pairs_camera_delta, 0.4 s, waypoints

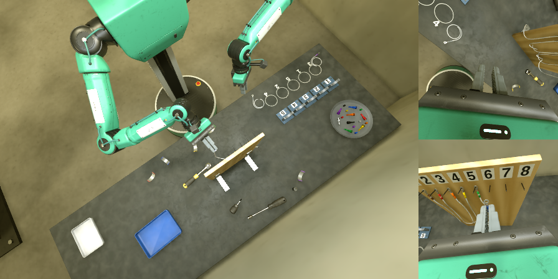R 17 36 834, 60 71 37, -74 67 -10, 4. L 163 -234 950, 23 51 83, -38 83 -40, 16. Base. Camera 1183, -8 -22 -97

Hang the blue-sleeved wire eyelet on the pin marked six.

R: position x=+4 y=+6 z=+0 rotation rx=+0.2 ry=-0.5 rz=+0.3 grip=-3 | L: position x=-1 y=+0 z=+0 | base forward=+0 left=+0 turn_left=+0.0
